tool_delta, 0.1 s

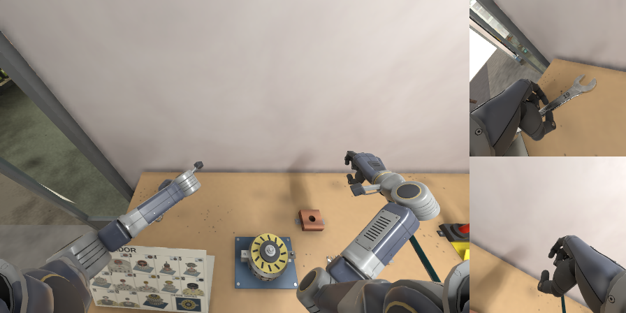R 391 531 383, 0 91 40, 1 -40 91, 17, tips 17 24 107, 17 69 108, 6 43 74, -10 40 66, -21 39 60. L -253 717 383, -3 100 0, 89 3 -45, 6, tips 17 -31 107, 18 -61 109, 6 -45 63, -10 -44 56, -22 -42 51. Base. Head 0 50. Camera 838, 0 77 64, 100 0 0

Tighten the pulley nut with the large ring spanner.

R500500500500500500501t500500500i500500500m500500500r500500499l500500500 L486482517500500483494t499495497i501508495m500500500r500501501l500500500 B500500500
